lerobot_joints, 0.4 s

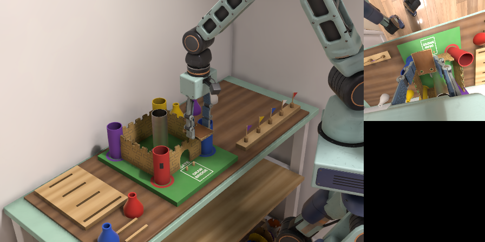R joints -27 24 -32 119 19 41 8, 442 -1 169, 0 -1 -100, 42 91 0, 57. Torso joints 359. Base. Camera 96 1203 986, 26 -80 -54, -95 -30 -2
{"j1.pos": -27.4, "j2.pos": 24.3, "j3.pos": -32.0, "j4.pos": 119.3, "j5.pos": 18.8, "j6.pos": 41.1, "j7.pos": 8.4, "grip.pos": 41, "t1.pos": 358.8, "forward.pos": 0.0, "left.pos": 0.0, "turn_left.pos": 0.0}

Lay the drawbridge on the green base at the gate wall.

{"j1.pos": -24.7, "j2.pos": 33.2, "j3.pos": -23.7, "j4.pos": 121.9, "j5.pos": 26.6, "j6.pos": 29.6, "j7.pos": 5.1, "grip.pos": 39, "t1.pos": 359.0, "forward.pos": 0.0, "left.pos": 0.0, "turn_left.pos": 0.0}
